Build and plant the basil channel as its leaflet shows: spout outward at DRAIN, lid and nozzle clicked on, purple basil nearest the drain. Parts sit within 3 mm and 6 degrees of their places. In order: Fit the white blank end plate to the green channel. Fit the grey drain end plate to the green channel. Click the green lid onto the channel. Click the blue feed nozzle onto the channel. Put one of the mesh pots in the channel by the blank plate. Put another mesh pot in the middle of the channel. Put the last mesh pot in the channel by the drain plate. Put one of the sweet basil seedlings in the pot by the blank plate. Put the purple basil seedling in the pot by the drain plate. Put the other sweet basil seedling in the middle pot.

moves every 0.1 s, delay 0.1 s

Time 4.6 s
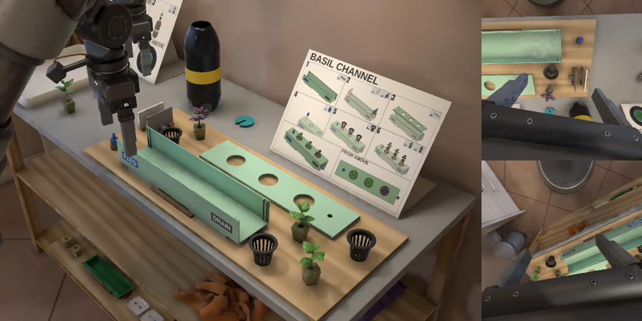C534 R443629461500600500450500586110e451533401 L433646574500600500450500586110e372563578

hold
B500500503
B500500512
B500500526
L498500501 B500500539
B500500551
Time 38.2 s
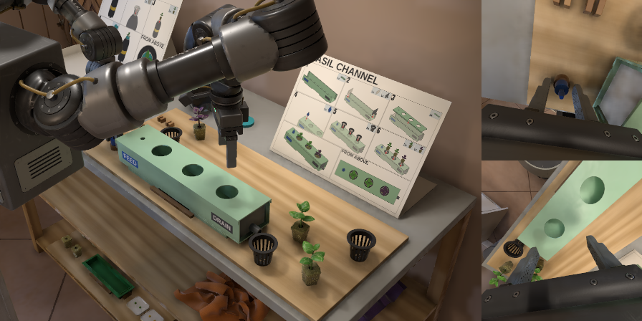C534 R491668505500600500478500597082e517576456 L410706576500600500571500429038e372601607

hold
hold
hold
hold
L500487500
L501473499
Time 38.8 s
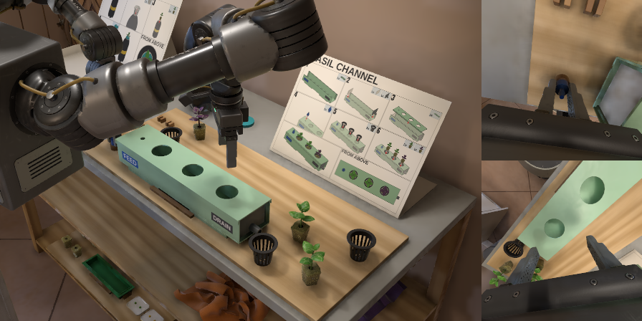C534 R491668505500600500478500597082e517576456 L410706576499600500571500429020e372601607

L506458495
L512452489
L524455481
L535465472500501500500e526473473
L543481466
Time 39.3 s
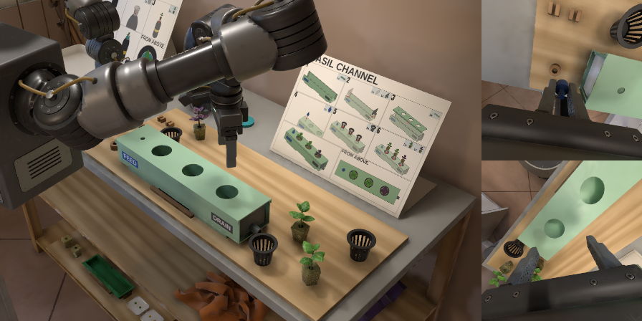C534 R491668505500600500478500597082e517576456 L415688572500600500571500429020e373587604

L544492466
L536498472
L525500480
L513500490
L504500497
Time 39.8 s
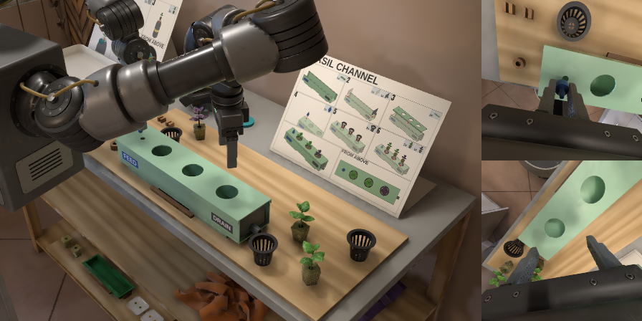C534 R491668505500600500478500598082e517576455 L434683557499600500570500429020e389585589

hold
hold
hold
L498507501
L497514501
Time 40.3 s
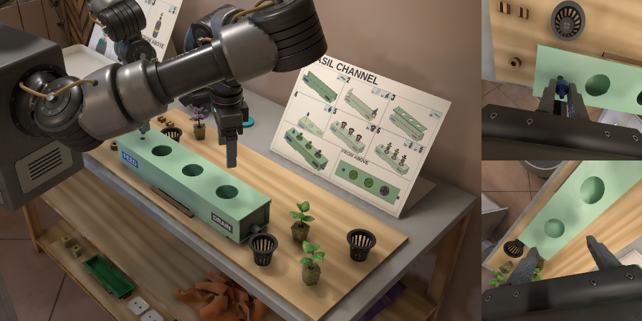C534 R491668505500600500478500597082e517576455 L435683557500600500570500429020e390585588

L497517501
L499514501
L500510500
L500510500
L500510500
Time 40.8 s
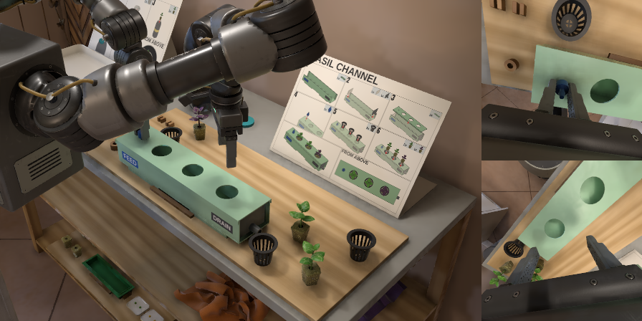C534 R491668505500600500478500598082e517576455 L434689557500600500570500429020e391590589

L500510500
L500505500499500500500
L500499500
L500498500
hold
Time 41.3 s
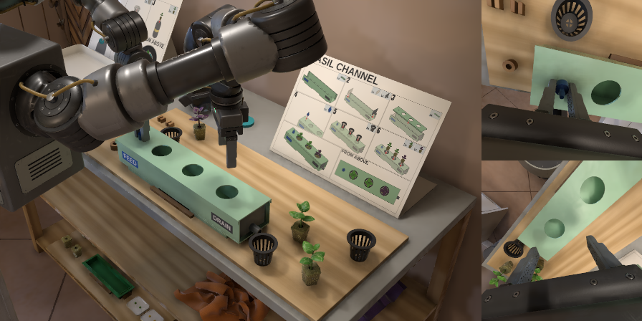C534 R491668505500600500478500597082e517576455 L434690557500600500570500429020e391591589

hold
L500498500500500500516
hold
hold
hold
R501500500500501500500 L500498500
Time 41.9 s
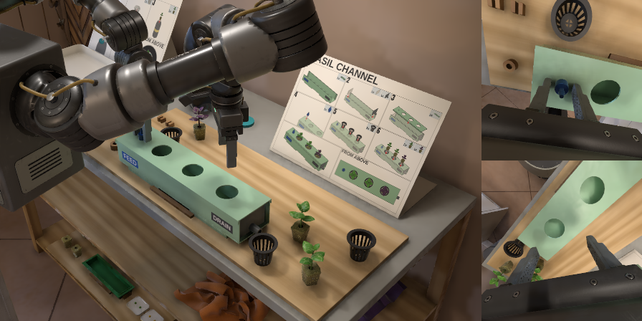C534 R491668505500600500478500597082e517576455 L434690557500600500570500429036e391591589

R506500496500503500500 L500488500
R512500491500507500500 L502478503500500500488
R519499486500511500500 L512478513e496482498
R525499482500514500500 L523485526500499500476
R527500481500514500500 L531497535
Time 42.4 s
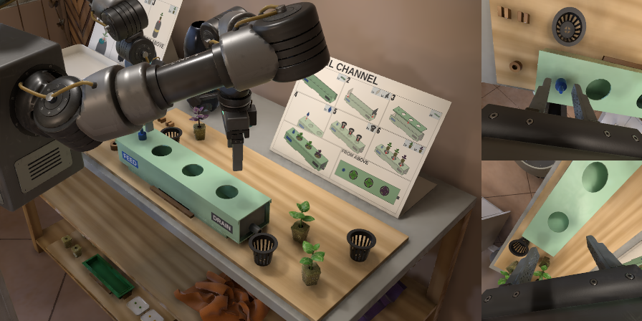C534 R496668501500600500489500599082e518578450 L437682560500600500570500429036e389586589

R527501481500514500500 L533504538500499500472
R521500486500512499500 L528507532
R514499489500509499500 L520505523501500499500
R507499494 L510503512
hold
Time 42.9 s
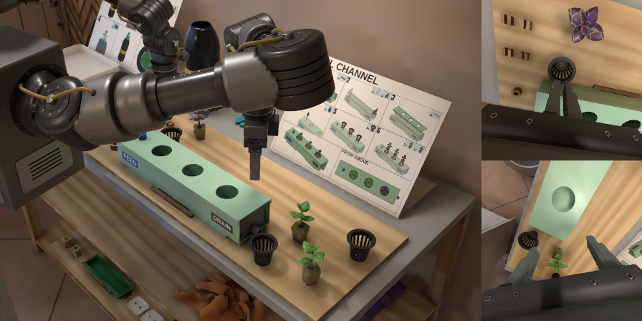C534 R507668494500600500509500600082e518583437 L450684575500600500571500429007e393588585

hold
hold
hold
L500512500
L500525500
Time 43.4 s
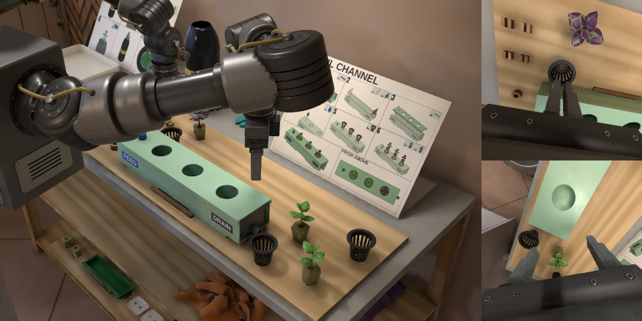C534 R507668494500600500509500600082e518583437 L450684576500600500571500429007e394589585

L500536500
L500538500
L500532499
L500521500
L500510500500500500500
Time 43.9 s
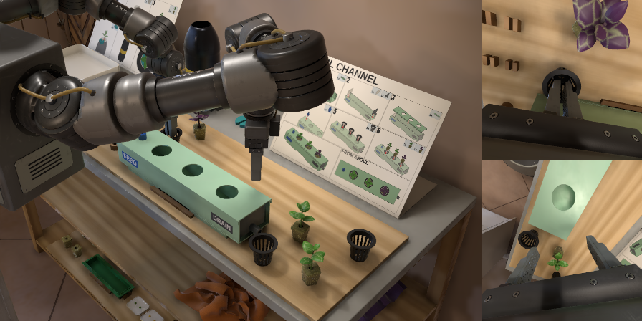C534 R507668494500600500509500600082e518583437 L450700576500600500571500429007e396600585

L500503500500500500516
hold
hold
hold
hold
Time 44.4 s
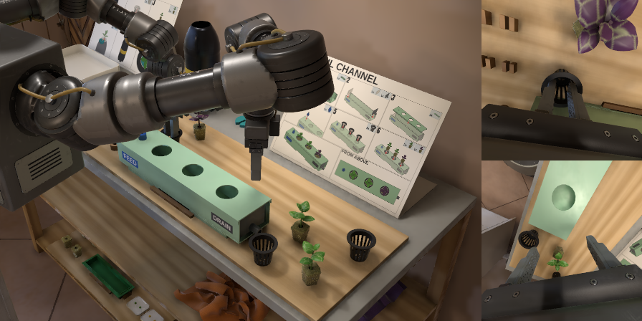C534 R507668494500600500509500600082e518583437 L450702576500600500571500429021e397602585

hold
L499488500
L500474500
L500458500e495467499
L499449498
L499446491
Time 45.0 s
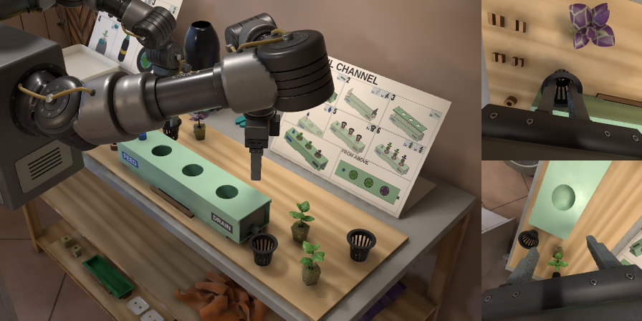C534 R507668494500600500509500600082e518583437 L450690576500600500571500429021e395595585

L498452479
L497470462
L496491449
L496505443
L496509447
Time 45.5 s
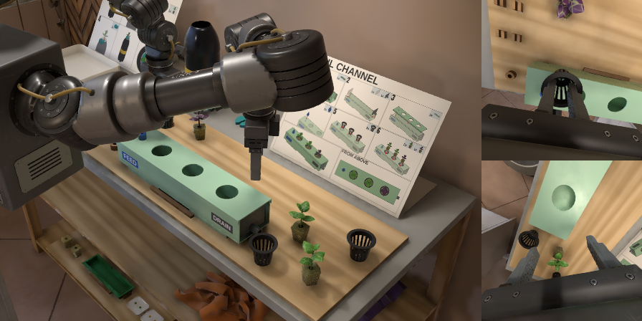C534 R507668494500600500509500600082e518583437 L449675559500600500571500429021e395582581

L496508457
L497506469
L498503484
L499502494
hold
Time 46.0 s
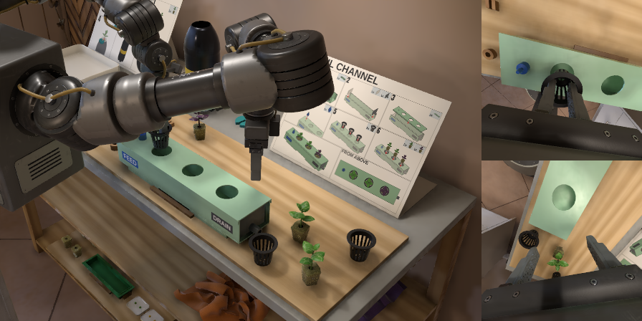C534 R507668494500600500509500600082e518583437 L448678543500600500571500429021e400585574

hold
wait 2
L500505500
L500511500501500499500
L500515500
L499516501e503508499
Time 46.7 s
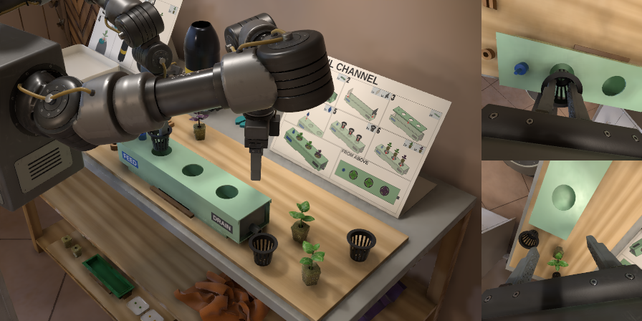C534 R507668494500600500509500600082e518583437 L448681543501600501571500429021e401587574

L499518501e503509499
L499520500
L500520500
L500519500
L500515500
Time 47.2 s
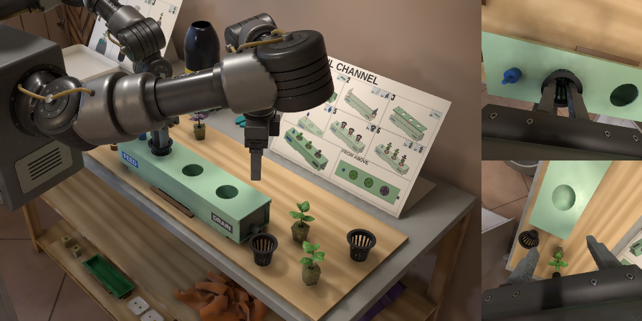C534 R507668494500600500509500600082e518583437 L448690543501600501571500429021e403593574

L500511500
hold
L500502500
hold
L500500500500500500492
hold
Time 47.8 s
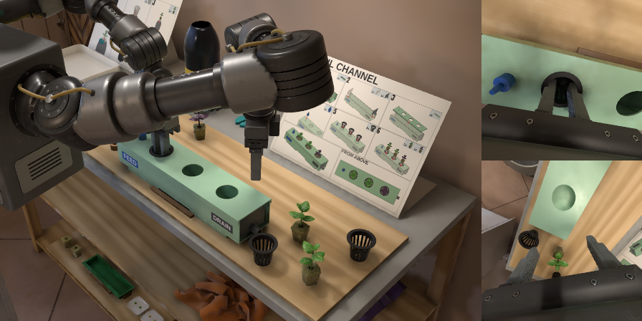C534 R507668494500600500509500600082e518583437 L448694543501600501571500429021e403595574

hold
hold
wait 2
R499498500 L499498500
R500494500e499491501 L499494500e500494500
R500487500e499484501 L500487500e500487500
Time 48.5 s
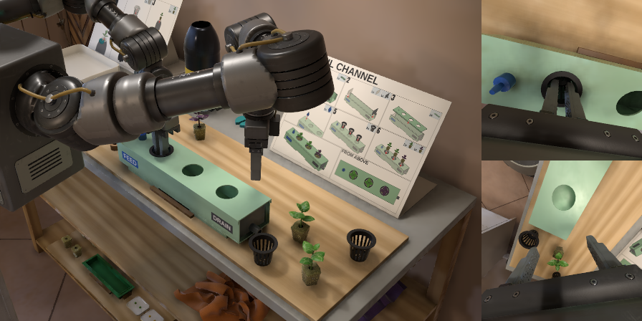C534 R507667494500600500509500600082e518582437 L448693543501600501571500429013e403595574

R500480500e500478501 L500480500e500480500
R499474499e500476500 L499474500e500475500
R499469499e499473499 L499469500e499471500
R499472500e499475500 L500472500e499473500
R499476500e500477501 L500477500e500477500
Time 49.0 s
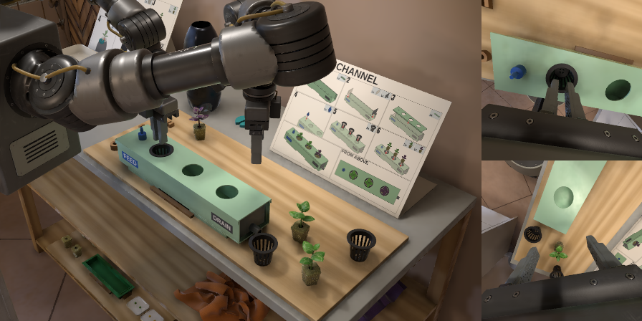C534 R507656494500600500509500600082e518572436 L448682543501600501571500429013e403585574

R500478501e500478501 L500479500e500478500
R500478501e500478501 L500478500e500478500
R500478500e500478500 L499477500e500478500
R500478499e500478500 L499478500e500478500
R500477500e500477500 L499478500e500478500
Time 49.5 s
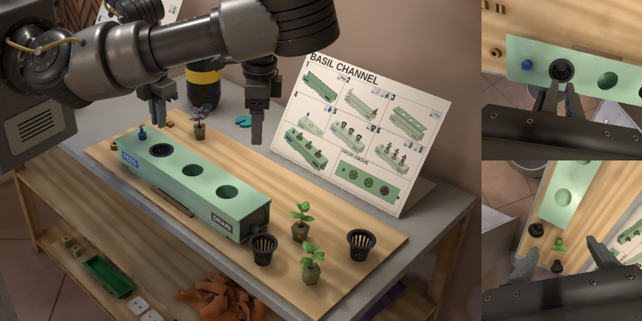C534 R507644494500600500509500600082e518561436 L448670543501600501571500429013e403573574

R500477500e500477501 L500477500e500478500
R499476500e500476501 L500476500e500477500
R499477500e500477501 L500477500e500477500
R500480500e501478501 L500480500e501479500
R500486500e501482502 L500486500e501484499
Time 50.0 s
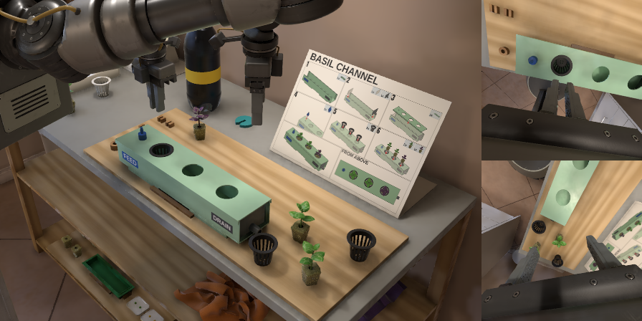C534 R507632494500600500509500600082e518547436 L448658543501600501571500429013e403560574

hold
R500498500 L500498500
hold
hold
hold
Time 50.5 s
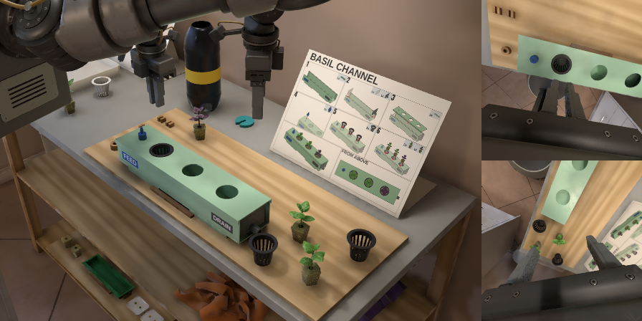C534 R507631494500600500509500600082e518545437 L448657543501600501571500429013e403558574

R507507496500507500495 L491499506
R517516492500514500484 L482498513
R528527488500521500500 L471498522
R535534485500526500487 L464498528
R538538483500530500500 L458498532
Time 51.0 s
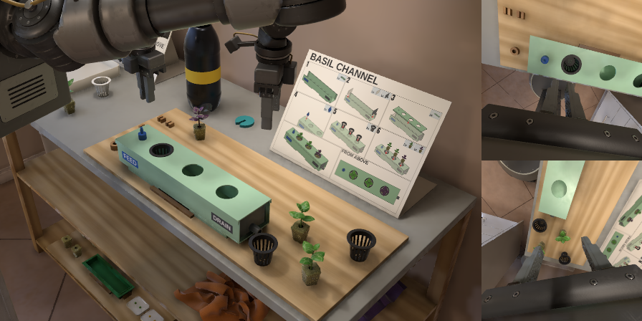C534 R515638490500600500529500596059e519549434 L440656549501600501571500429013e399557580

R539538482500531500489 L457497532e466491536
R540538481500531499500e502527490 L456497532e464491534
R541539481500531499489e502527493 L456497532e463491531
R541540481500532499500e502527496 L456497533
R541539482500532499489e502525500 L456497533
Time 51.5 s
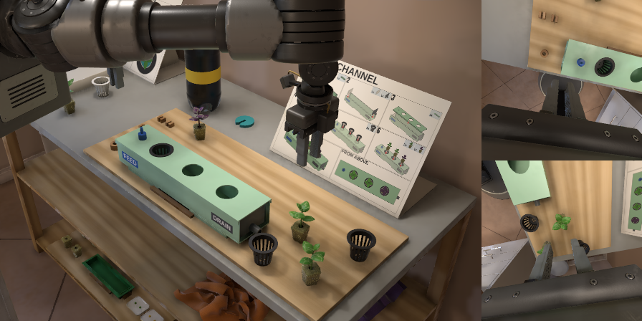C534 R535658481499600499574501568032e520562429 L418655565501600501571500429013e382553598

R541538483500532499500e503525504 L457498532499500501500
R541538483501531499490e503525507 L456498532
R539538483501530499500 L458497531
R537536483500529499497 L461498529
R530528487500523499500 L470498523
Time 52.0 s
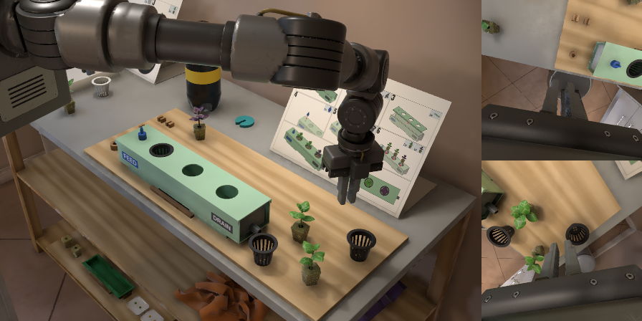C534 R555677472499600499598501521006e522574432 L397654580501600500571499429013e359551611

R523520492500517499500 L478499517
R513511496501509499500 L488499509
R505504499
hold
L500500499
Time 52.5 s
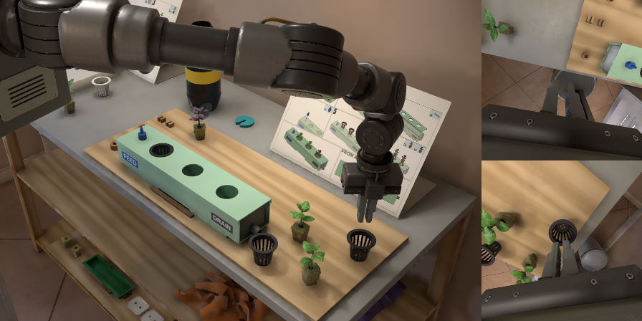C534 R563684469499600500600501500006e522580438 L389653586501600500571499429013e347550615

hold
hold
hold
R499499501
hold
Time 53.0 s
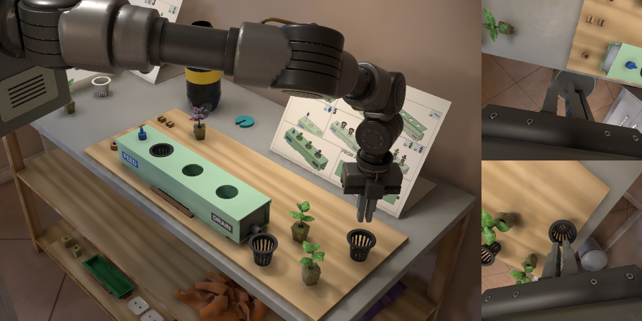C534 R563684469500600500600500500006e522580437 L389653586500600500571500429013e347550615

hold
R500500500
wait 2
R500512500
R501524500
R502535500
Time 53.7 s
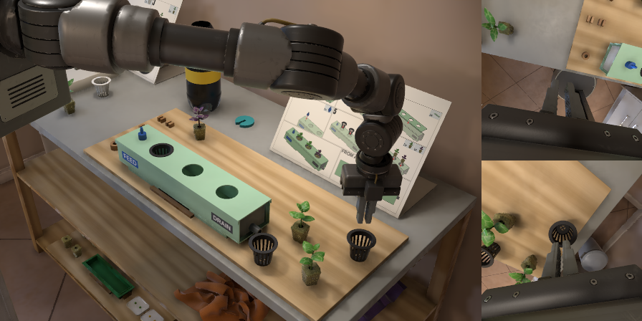C534 R563689469500600500600500500006e522583440 L389653586500600500571500429013e347550615

R502536501
R501531500
R500520500500501499500
R500510499
R500503500500500499517
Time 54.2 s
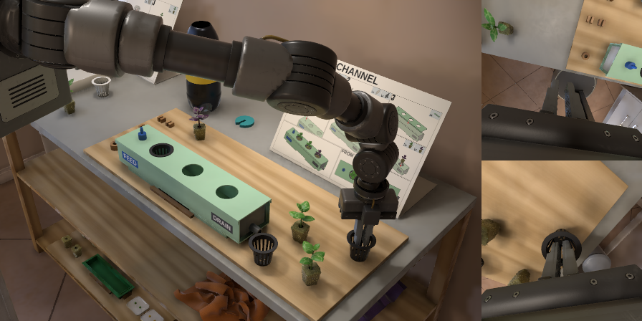C534 R563701470500600500600500500006e522591445 L390653586500600500571500429013e347550615

R500500500
hold
hold
hold
hold
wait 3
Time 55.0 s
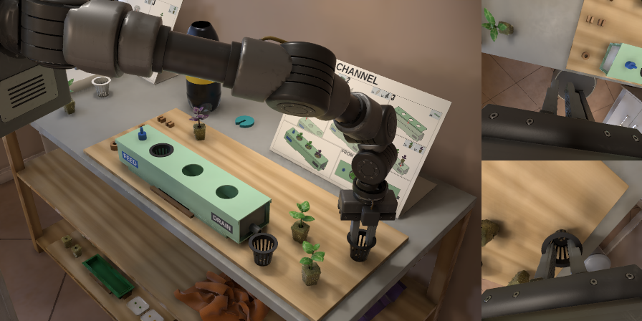C534 R563702470500600500600500500021e522591445 L389653586500600500571500429013e347550615

hold
R500500499
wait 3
R500487500
R500473500
R499456501
R496447501
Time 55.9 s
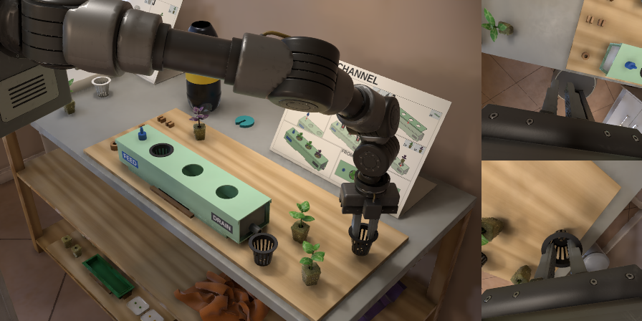C534 R564695469501600500600499500021e522588443 L390653586500600500571500429013e347550615

R489443506
R479447512500500501500
R465461520e498478484
R455477526
R448492530
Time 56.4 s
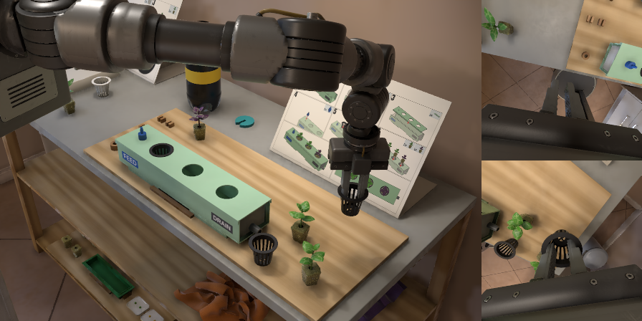C534 R551670476501600500600499500021e521573431 L389653586500600500571500429013e347550615

R446501531
R446505531
R446505532
R446505531e505501526
R446505530
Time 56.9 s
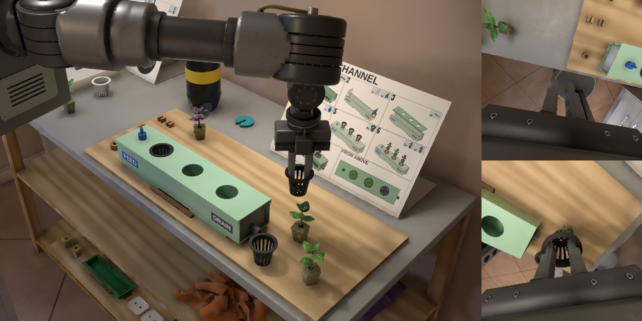C534 R524672492500600500600500500021e523574438 L389653586500600500571500429013e347550615

R446505530
R447504531
R446505531
R446505531
R447505530e495505554
